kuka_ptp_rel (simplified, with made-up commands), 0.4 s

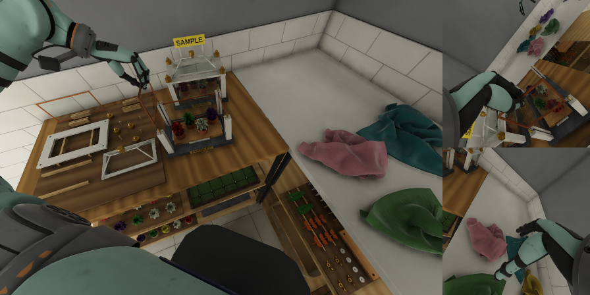R joints -36 113 70 121 120 -78 58, 427 -299 287, 0 0 -100, 98 20 0, 81, tips 13 -10 103, 18 89 104, 3 90 105. L joints 8 93 23 105 149 -85 -12, 428 371 253, 9 -12 -99, -55 82 -15, 0, tips 13 -34 103, 20 -42 106, 6 -44 105. Torso joints 203. Base. Head 20 47. Camera 155 28 492, 50 23 -83, 34 -94 -6

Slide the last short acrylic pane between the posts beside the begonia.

L: PTP_REL {A1 -2.51, A2 -1.71, A3 2.65, A4 1.32, A5 -2.39, A6 1.42, A7 2.68}
L: GRIP(0.2)
